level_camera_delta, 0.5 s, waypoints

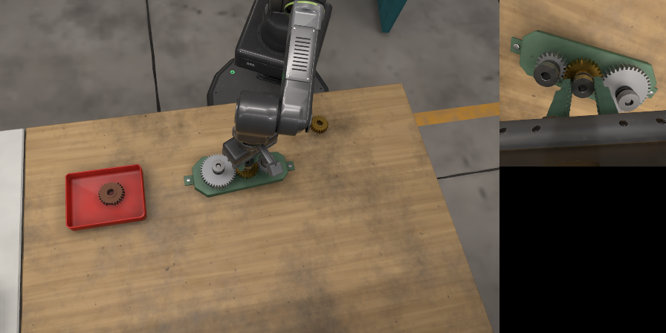R 52 858 362, 0 100 0, -81 0 -58, 29. Base. Camera 929, 6 92 38, 100 -7 0

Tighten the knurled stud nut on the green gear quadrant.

R500500500500535500515 B500500500
